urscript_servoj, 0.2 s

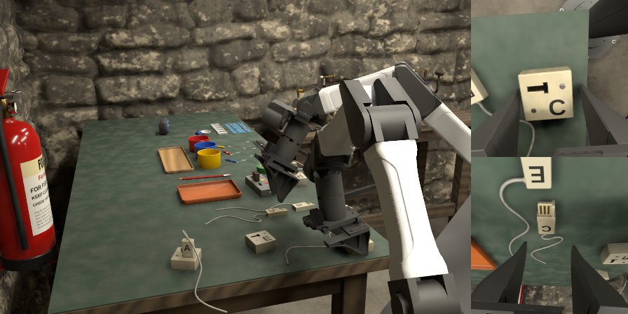R joints 20 48 62 44 73 -27, 557 -87 880, 30 43 -85, -78 62 3, 55. L joints 43 36 93 50 80 98, 314 -36 834, -11 -15 -98, -82 57 1, 75. Camera -67 871 1357, 59 -74 -31, -79 -62 -3
servoj([0.3473, 0.8308, 1.0750, 0.7714, 1.2674, -0.4736]) # right
rq_move(68) # right
servoj([0.7471, 0.6295, 1.6146, 0.8776, 1.3878, 1.7092]) # left
rq_move(0) # left

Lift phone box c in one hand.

servoj([0.3472, 0.8406, 1.0718, 0.7595, 1.2694, -0.5263]) # right
